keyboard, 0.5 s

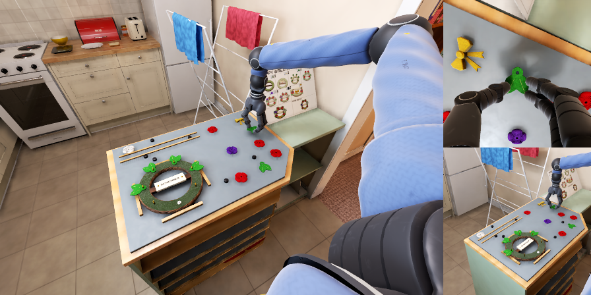R 165 621 835, 0 100 1, 72 0 -69, 29, tips 0 -25 177, 15 26 178, -15 26 178. Base. Camera 682, 0 68 73, 100 0 0

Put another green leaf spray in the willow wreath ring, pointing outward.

> a71 r20 s113 q39 x15
